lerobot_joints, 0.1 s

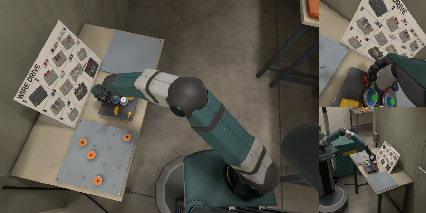R joints -55 51 84 15 -3, 420 544 949, -4 -12 -99, 53 84 -13, 21, tips 8 29 123, 25 63 125, 6 67 125. Torso joints 728. Base. Camera 13 329 1827, 39 -5 -92, -1 -100 5
{"j1.pos": -55.3, "j2.pos": 51.3, "j3.pos": 83.5, "j4.pos": 15.4, "j5.pos": -3.3, "grip.pos": 22, "thumb_x.pos": 8.3, "thumb_y.pos": 29.2, "thumb_z.pos": 122.8, "index_x.pos": 25.0, "index_y.pos": 63.1, "index_z.pos": 125.3, "middle_x.pos": 5.7, "middle_y.pos": 66.8, "middle_z.pos": 125.3, "t1.pos": 728.2, "forward.pos": 0.0, "left.pos": 0.0, "turn_left.pos": 0.0}

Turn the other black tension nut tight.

{"j1.pos": -54.6, "j2.pos": 50.8, "j3.pos": 84.4, "j4.pos": 14.5, "j5.pos": 5.1, "grip.pos": 5, "thumb_x.pos": 20.8, "thumb_y.pos": 58.1, "thumb_z.pos": 111.3, "index_x.pos": 21.2, "index_y.pos": 46.8, "index_z.pos": 118.8, "middle_x.pos": 5.4, "middle_y.pos": 50.3, "middle_z.pos": 118.2, "t1.pos": 728.5, "forward.pos": 0.0, "left.pos": 0.0, "turn_left.pos": 0.0}
